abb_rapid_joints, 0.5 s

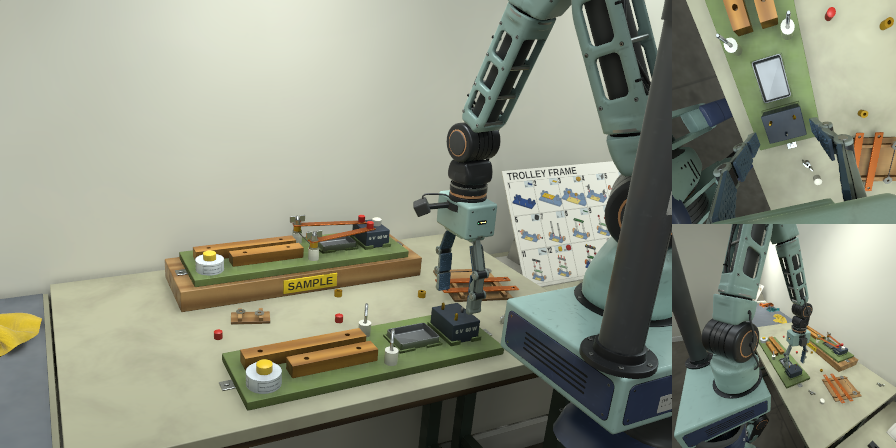R joints -40 17 -23 141 13 24 96, 317 86 100, 0 -2 -100, 100 -1 0, 87. Torso joints 375. Base. Camera -573 757 627, 85 -40 -35, -41 -91 4
MoveAbsJ [-39.6,17.0,-23.4,140.8,13.4,24.5,95.7], vmax, fine, tool0;
g_MoveTo 87.4;
Set_torso [375.4];
Set_base [0.0,0.0,0.0];

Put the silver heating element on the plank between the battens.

MoveAbsJ [-34.0,18.7,-24.7,135.7,13.8,28.1,91.2], vmax, fine, tool0;
g_MoveTo 45.2;
Set_base [0.1,0.0,0.0];
